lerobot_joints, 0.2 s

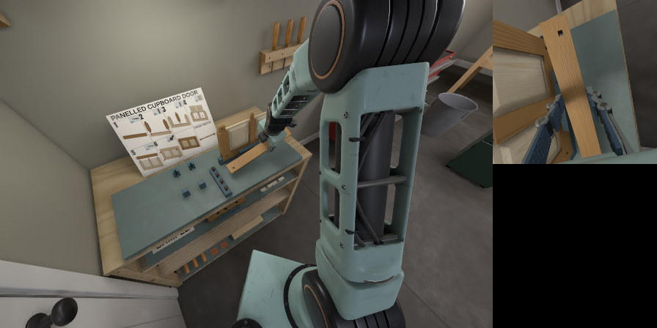R joints -27 30 -5 113 5 11 59, 555 212 955, 41 14 -90, -56 -74 -37, 44. Torso joints 395. Base. Camera -7 154 1524, 60 16 -79, 26 -97 0
{"j1.pos": -27.2, "j2.pos": 29.5, "j3.pos": -5.3, "j4.pos": 113.5, "j5.pos": 4.9, "j6.pos": 11.5, "j7.pos": 58.7, "grip.pos": 32, "t1.pos": 394.5, "forward.pos": 0.0, "left.pos": 0.0, "turn_left.pos": 0.0}

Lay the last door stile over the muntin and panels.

{"j1.pos": -19.0, "j2.pos": 24.3, "j3.pos": 3.0, "j4.pos": 124.3, "j5.pos": 3.4, "j6.pos": -7.7, "j7.pos": 55.4, "grip.pos": 25, "t1.pos": 394.6, "forward.pos": -0.1, "left.pos": 0.1, "turn_left.pos": 0.0}
